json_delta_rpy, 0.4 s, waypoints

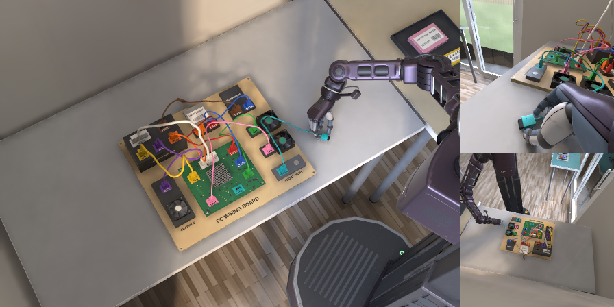R 385 -163 13, -47 26 -84, 45 89 2, 14, tips 13 20 104, 13 58 105, 5 36 62, -9 34 55, -18 33 50. Base. Camera 248 655 1583, 20 -35 -92, -83 -56 3

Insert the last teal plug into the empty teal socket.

{"arm": {"position": {"x": -3.2, "y": 3.2, "z": -2.0}, "rotation": {"roll": -1.8, "pitch": -2.2, "yaw": 26.5}, "grip": 0.19, "thumb": {"thumb_x": 0.1, "thumb_y": -0.5, "thumb_z": 0.0}, "index": {"index_x": -0.1, "index_y": 0.2, "index_z": 0.0}, "middle": {"middle_x": 0.0, "middle_y": 0.1, "middle_z": 0.2}, "ring": {"ring_x": -0.1, "ring_y": -0.1, "ring_z": -0.7}, "little": {"little_x": 0.5, "little_y": 0.2, "little_z": -0.8}}}
